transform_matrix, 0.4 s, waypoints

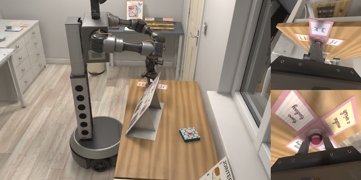R 469 -25 760, 13 14 -98, -72 69 0, 42. L 500 71 824, -32 -59 -74, 88 -48 0, 0. Camera 149 -1856 1855, 8 84 -53, 100 -10 0
right matrix: -0.678 -0.723 0.131 0.469 -0.710 0.691 0.138 -0.025 -0.190 0.001 -0.982 0.760; gripper: 0.042
left matrix: 0.355 0.880 -0.317 0.500 0.652 -0.476 -0.591 0.071 -0.671 0.003 -0.742 0.824; gripper: 0.000

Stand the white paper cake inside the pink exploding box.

right matrix: -0.678 -0.723 0.132 0.469 -0.709 0.691 0.139 -0.024 -0.192 0.000 -0.981 0.759; gripper: 0.058
left gripper: 0.001
